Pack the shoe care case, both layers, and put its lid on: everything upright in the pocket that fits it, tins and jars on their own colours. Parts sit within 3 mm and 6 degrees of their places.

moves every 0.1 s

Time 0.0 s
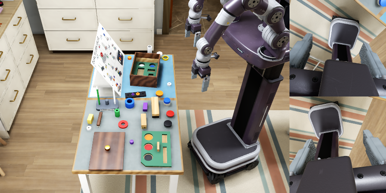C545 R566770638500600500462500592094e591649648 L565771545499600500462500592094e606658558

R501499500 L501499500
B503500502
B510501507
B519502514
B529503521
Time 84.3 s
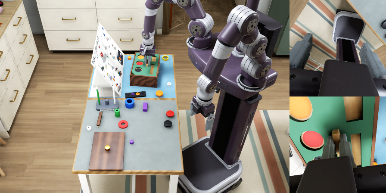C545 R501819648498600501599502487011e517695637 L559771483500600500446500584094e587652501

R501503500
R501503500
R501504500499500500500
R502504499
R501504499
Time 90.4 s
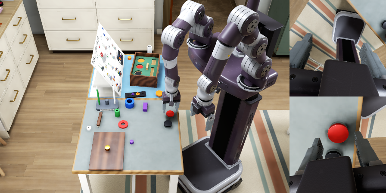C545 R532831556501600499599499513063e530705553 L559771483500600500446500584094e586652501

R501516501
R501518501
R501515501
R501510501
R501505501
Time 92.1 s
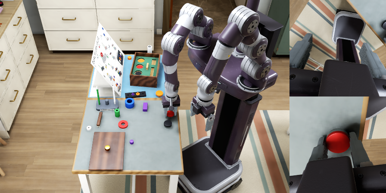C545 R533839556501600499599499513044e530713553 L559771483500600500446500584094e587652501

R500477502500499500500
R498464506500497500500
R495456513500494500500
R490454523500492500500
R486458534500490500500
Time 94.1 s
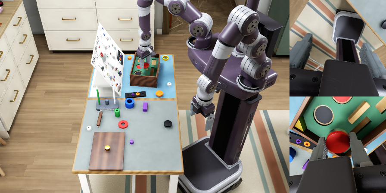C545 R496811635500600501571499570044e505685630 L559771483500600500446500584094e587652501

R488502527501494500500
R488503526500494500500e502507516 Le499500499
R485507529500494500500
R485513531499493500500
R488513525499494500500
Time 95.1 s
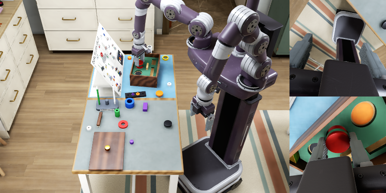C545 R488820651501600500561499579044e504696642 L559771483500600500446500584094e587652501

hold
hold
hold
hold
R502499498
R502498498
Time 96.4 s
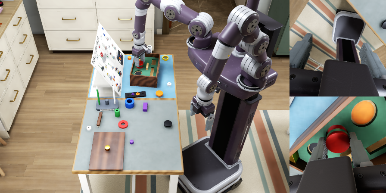C545 R488821651501600499561500579044e504697642 L559771483500600500446500584094e587652501

R500504500497500499500
R501504500
R501503500499500500500
R502502499
R502501500
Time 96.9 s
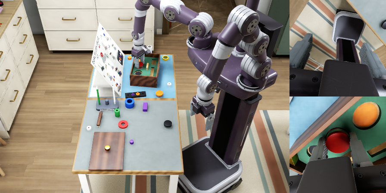C545 R488823651502600496561502579044e504700643 L559771483500600500446500584094e587652501

R501501501
R500501502
R500501501
R501501500502500501500
R502501499504500502500
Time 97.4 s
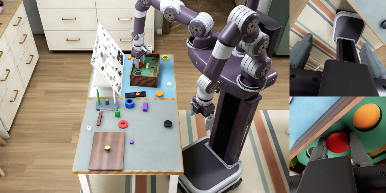C545 R488825651502600496561502579044e504701643 L559771483500600500446500584094e587652501

R502501498504500502500
R502502498
R501501498501500500500
R501500499
hold
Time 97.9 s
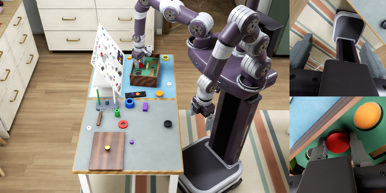C545 R488826651501600501561499579044e503701642 L559771483500600500446500584094e587652501

hold
R501499500
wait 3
R501499499500500500510
R502500500500500500506
R502500500
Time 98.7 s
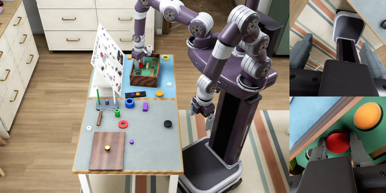C545 R488826651501600501561499579044e503701642 L559771483500600500446500584094e587652501

hold
hold
hold
R502496500
R501487499
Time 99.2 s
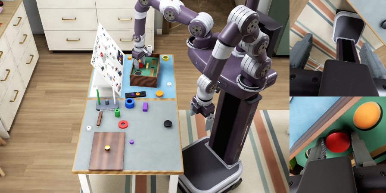C545 R488825651501600501561499579050e503701642 L559771483500600500446500584094e587652501

R501475496500499501500
R502463487500498501500
R505459475500498500500
R508464462500497499500
R511473453500497500513
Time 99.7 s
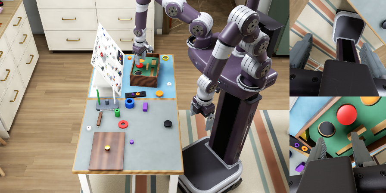C545 R490808639500600501558499581050e505685633 L559771483500600500446500584094e587652501

R515481447500497500500
R519488446499497500500
R522493448499497500500
R525497451500497500500
R527499451500497499500
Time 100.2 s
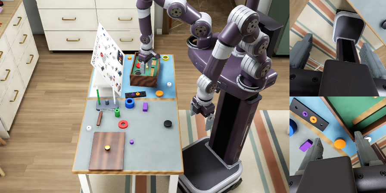C545 R500803612499600501554500584063e504677614 L559771483500600500446500584094e587652501

R528499449499497499500e501500453 Le499500500
R528499449499496500500e507500450 Le498500499
R529499449499496500500e510501446
R529499449499497500500e515501445 Le499500498
R528500449498497500500
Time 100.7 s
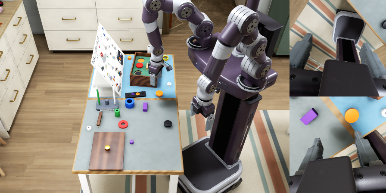C545 R514803585499600501549500587063e507677586 L559771483500600500446500584094e587652501

R526500449498497500500
R525501448499496499500
R523503447499496499500
R520507446498497499500
R517513447498497499500
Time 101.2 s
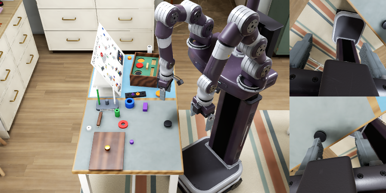C545 R525806558500600500544500590063e522679558 L559771483500600500446500584094e586652501

R513520449499497499500
R509530454499497499500
R506537461499497500500
R503540474
R502538484499498500500
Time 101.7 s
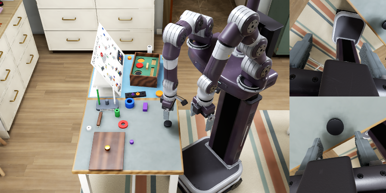C545 R529822538501600500540499592063e530694541 L559771483500600500446500584094e586652501

R501531493
R501522498
R500513501
R500507501
hold
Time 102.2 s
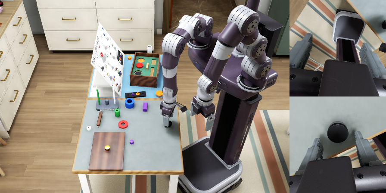C545 R529831537501600500539500592063e529705538 L560771483500600500446500584094e587652501

hold
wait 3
R500500502
hold
hold
hold
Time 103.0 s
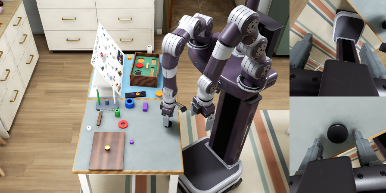C545 R529831537501600500539500592063e529705538 L559771483500600500446500584094e587652501

R500507501
R500515501
R500517502
R500514501
R500509501
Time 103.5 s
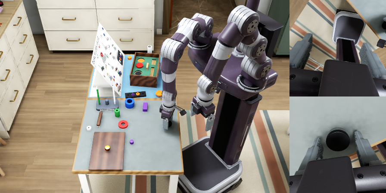C545 R528838537501600500539500592063e528712538 L559771483500600500446500584094e587652501

R501505501
hold
hold
hold
R500499501499500500474
hold
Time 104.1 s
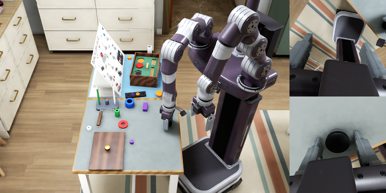C545 R528839537501600499539500592056e528713538 L559771483500600500446500584094e587652501

hold
hold
R500494501
R500484501
R499470504500499500504
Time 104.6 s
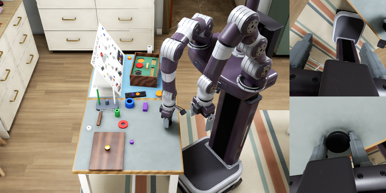C545 R528837537501600499539501592044e528710538 L559771483500600500446500584094e587652501

R497458509500498500500
R492453518500497500500
R487455530501497500500
R483463540501497500500
R480473547501496500500
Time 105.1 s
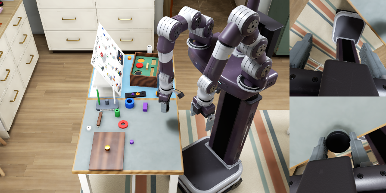C545 R523815549501600498534501594044e523689550 L560771483500600500446500584094e586652501

R478482552501496501500
R478489554501496501500
R478494554501496501500
R477497555501496501500
R477499555502496501500
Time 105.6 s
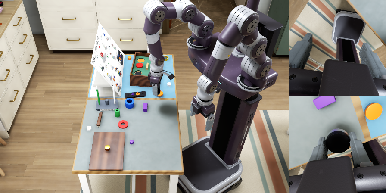C545 R511810576500600498527502596044e509683576 L559771483500600500446500584094e587652501

R477500555502497500500
R477500554501496500500
R477500554501496501500
R477500554501496501500
R476501554501496500500
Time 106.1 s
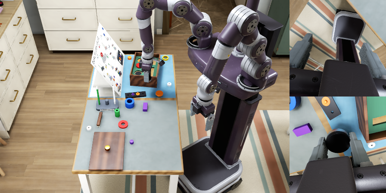C545 R499810604500600499521501598044e503684605 L559771483500600500446500584094e587652501

R477503553501496500500
R476506553501496500500
R477509549501497500500
R480512543500497500500
R486515532
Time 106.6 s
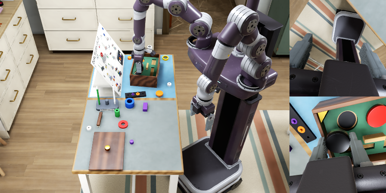C545 R488814630501600500514500599044e502689625 L559771483500600500446500584094e586652501

R492516519501498501500
R498514508
R500509502
R501504500
hold
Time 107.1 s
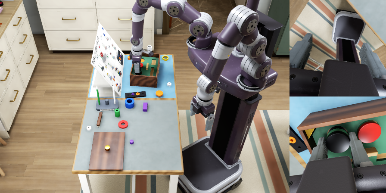C545 R485820635500600501513499599044e501696629 L559771483500600500446500584094e586652501

hold
hold
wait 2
R502499498
hold
hold
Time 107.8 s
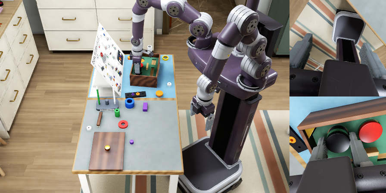C545 R485821635500600501513499599044e500696629 L559771483500600500446500584094e586652501

R501498500
hold
hold
R502501500499500499500
R502502500499500497500
R501503500499500497500
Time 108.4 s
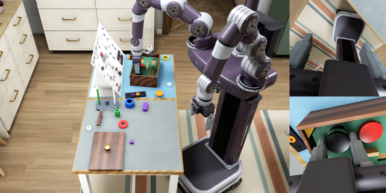C545 R486821635502600500513500599044e500697629 L559771483500600500446500584094e586652501

R501503500499500497500
R502503500499500498500
R501503500499500498500
R501502500
R501502500
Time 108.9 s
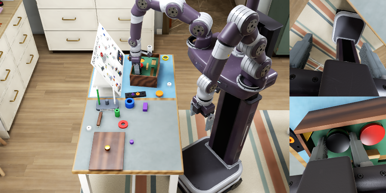C545 R485823635507600498513501599044e499700629 L559771483500600500446500584094e586652501

R500501500
R499500500
R500500500500500501500
R501501500501500502500
R502502500502500504500
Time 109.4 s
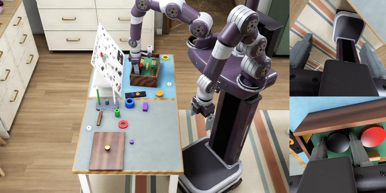C545 R485824635506600498513501599044e499701629 L559771483500600500446500584094e586652501

R503502499502500505500
R503501499501500504500
R502501499
hold
R501500500
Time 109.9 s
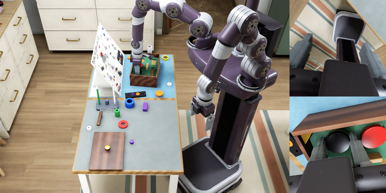C545 R485826635501600500512500599044e499701629 L559771483500600500446500584094e586652501

hold
hold
R501500500500500500510
R501500500500500500506
hold
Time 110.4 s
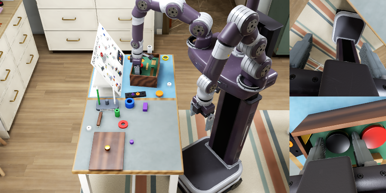C545 R485826635501600500513500599050e499701629 L559771483500600500446500584094e586652501

hold
R502493499
R501482499500500501500
R503470495
R508460486
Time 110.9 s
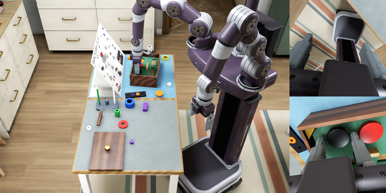C545 R486819634500600500512500599050e501695628 L559771483500600500446500584094e586652501

R512460472500499500500
R512469458
R508482447500499500523
R502492443500499499500
R497498441500498499500
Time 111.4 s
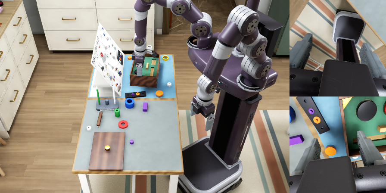C545 R489806612499600501511499599073e503681610 L559771483500600500446500584094e586652501

R495502441
R498506441499499500500
R504511442499499500500
R511519446499498500500
R517527453
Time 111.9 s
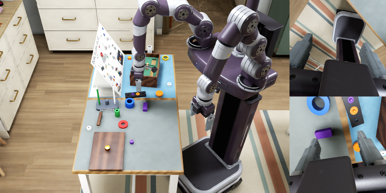C545 R489811583500600500508500600073e503686586 L559771483500600500446500584094e587652501

R519533464e504532465 Le499501499
R516536476500499500500e508536477 Le499501499
R510533487e509534488 Le500500499
R505526495e507527495 Le500500499
R502517498e503518498
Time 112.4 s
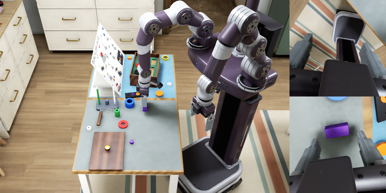C545 R496828571501600500507500600073e505702575 L559771483500600500446500584094e587652501

R500510499e502511500 Le499501500
R500504500
R500501500
hold
hold
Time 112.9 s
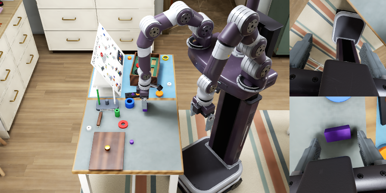C545 R496831571501600500507500600073e505705575 L559771483500600500446500584094e587652501

hold
R501507501500499501500
R502515501e502516501 Le499500501
R502517500e504518501 Le500500499
R501514500e502515500
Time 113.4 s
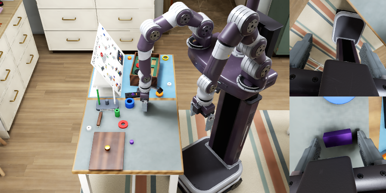C545 R496837571500600500506500600073e506710575 L559771483500600500446500584094e587652501

R501509501e501511500 Le500501501
R501505501
hold
hold
hold
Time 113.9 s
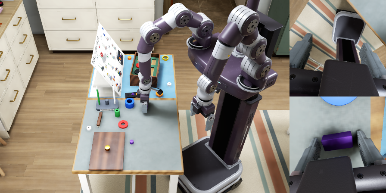C545 R496839571500600500506500600073e505713575 L559771483500600500446500584094e587652501

R501499500500500500474
hold
hold
hold
R500494500
R500484500
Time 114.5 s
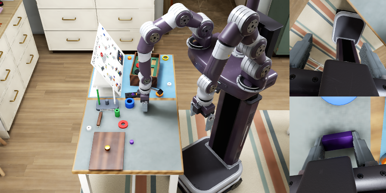C545 R496838571500600500506500600055e505713575 L559771483500600500446500584094e587652501

R501471504500500500504
R503458509500501500500
R505453519
R507455531500501500500
R509464542e510465536 Le498500500
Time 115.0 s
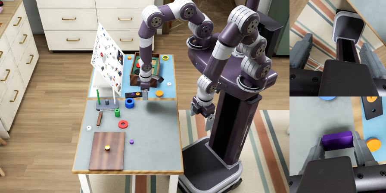C545 R497819578499600500507501600055e508693582 L559771483500600500446500584094e587652501

R510473549500501499500e514475543 Le499499499
R511482554e515484545 Le499500499
R511489557501502499500e510490546
R511494557
R510497557
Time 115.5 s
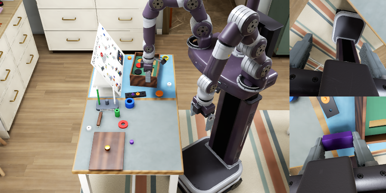C545 R502810606500600500509500600055e513684605 L559771483500600500446500584094e587652501

R509498557500501500500
R509499558
R508499558501502500500
R508500559
R508501559501501499500
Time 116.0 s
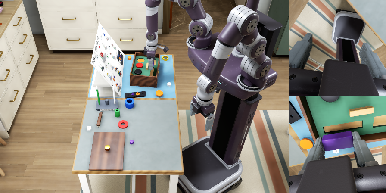C545 R507810636500600500511500599055e516685631 L559771483500600500446500584094e587652501

R508504558501501499500
R507509553
R506513546501501500500
R504514534
R502515520
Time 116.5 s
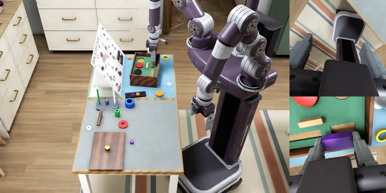C545 R511816660501600501513499599055e519691651 L559771483500600500446500584094e586652501

R501513508e503515504 Le500500499
R501509502e502511500
Re501505500
R501501500
hold
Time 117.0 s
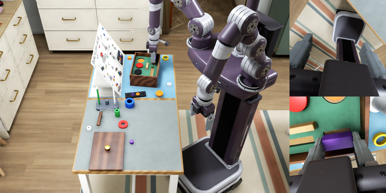C545 R511820662501600501513499599055e520695652 L559771483500600500446500584094e587652501

hold
hold
hold
R502501498499501499500
R502503498
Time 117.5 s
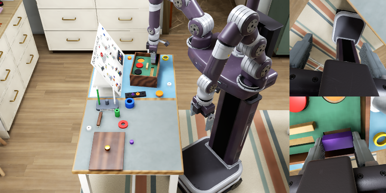C545 R511821662502600500514499599055e520696653 L559771483500600500446500584094e586652501

R502504499499500499500
R502503499499500499500
R502503499
R501503499500500499500
R501502499
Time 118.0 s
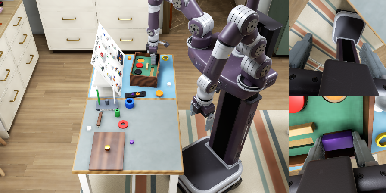C545 R511823662503600499513500599055e519698653 L559771483500600500446500584094e586652501

R500501500
R499500502
R499501503
R500502502
R501503500501500501500
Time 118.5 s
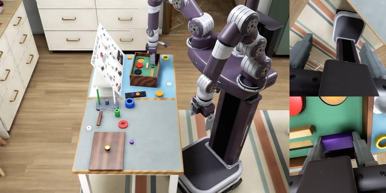C545 R511824663504600499513500599055e518699653 L559771483500600500446500584094e586652501

R502503498501500502500
R502502497501500503500
R502501498
hold
hold
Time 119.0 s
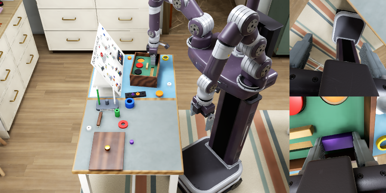C545 R511826662500600501513499599055e519700654 L559771483500600500446500584094e586652501

R501500499500500500510
R501500499500500500506
hold
hold
R501495500
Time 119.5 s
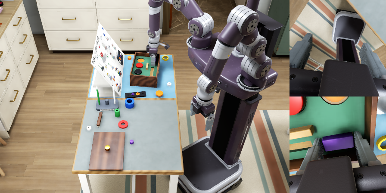C545 R511826662501600501513499599061e519700654 L559771483500600500446500584094e586652501

R501485500
R501474495
R502465482
R505464468e505465470 Le500500499
R507470454e506472460 Le500500499
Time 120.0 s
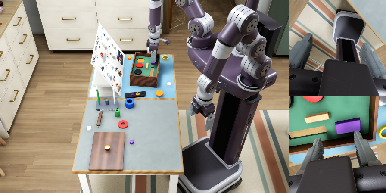C545 R512811653500600501514499599061e520687647 L559771483500600500446500584094e586652501

R508479445e506480454 Le500500500
R508488442e505488452 Le500500501
R509494441e505494451 Le500500500
R510497440e505497451 Le500500500
R510500440e504499452 Le500500500
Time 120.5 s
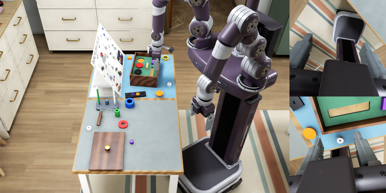C545 R515806623500600500514500599061e526681621 L559771483500600500446500584094e586652501

R510504441e503503453 Le500500500
R509511445e503511455 Le500500499
R507524454e507525461 Le500500499
R504536467
R502541481
